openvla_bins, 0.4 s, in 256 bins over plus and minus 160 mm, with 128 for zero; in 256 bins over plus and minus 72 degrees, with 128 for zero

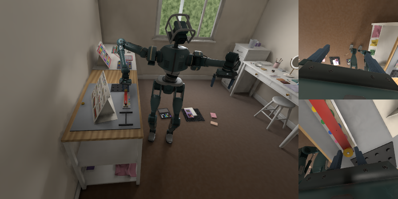R -236 -97 1502, -7 80 59, -98 -15 9, 38. L 505 -96 1057, -7 81 59, -99 -13 6, 110. Base. Camera 906, 7 -81 -59

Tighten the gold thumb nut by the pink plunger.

128 128 128 128 128 128 0 128 128 128 128 128 128 255 128 128 128
